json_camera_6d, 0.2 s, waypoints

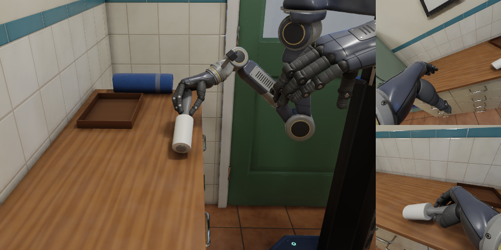R -6 -44 993, -23 95 -21, -97 -25 -6, 14, tips 14 31 124, 21 60 125, 3 60 125, -13 55 120, -28 56 109. L 192 -44 519, -27 76 59, 96 13 26, 96, tips 15 12 123, 21 -106 124, 4 -106 125, -13 -107 122, -28 -104 102. Camera 487, 0 -90 -44
{"right": {"position": [-0.006, -0.044, 0.993], "rotation": [0.111, -0.192, -0.975, -0.966, -0.250, -0.061], "gripper": 0.014, "thumb": [0.014, 0.031, 0.124], "index": [0.021, 0.060, 0.125], "middle": [0.003, 0.060, 0.125], "ring": [-0.013, 0.055, 0.120], "little": [-0.028, 0.056, 0.109]}, "left": {"position": [0.192, -0.044, 0.519], "rotation": [-0.120, -0.637, 0.761, 0.956, 0.132, 0.261], "gripper": 0.096, "thumb": [0.015, 0.012, 0.123], "index": [0.021, -0.106, 0.124], "middle": [0.004, -0.106, 0.125], "ring": [-0.013, -0.107, 0.122], "little": [-0.028, -0.104, 0.102]}}

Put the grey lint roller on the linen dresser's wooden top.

{"right": {"position": [-0.006, -0.045, 0.991], "rotation": [0.115, -0.200, -0.973, -0.964, -0.258, -0.061], "gripper": 0.000, "thumb": [0.016, 0.049, 0.118], "index": [0.020, 0.048, 0.121], "middle": [0.004, 0.055, 0.122], "ring": [-0.013, 0.055, 0.120], "little": [-0.028, 0.056, 0.109]}, "left": {"position": [0.192, -0.044, 0.519], "rotation": [-0.120, -0.637, 0.762, 0.956, 0.133, 0.261], "gripper": 0.096, "thumb": [0.015, 0.012, 0.123], "index": [0.021, -0.106, 0.124], "middle": [0.004, -0.106, 0.125], "ring": [-0.013, -0.107, 0.122], "little": [-0.028, -0.104, 0.102]}}
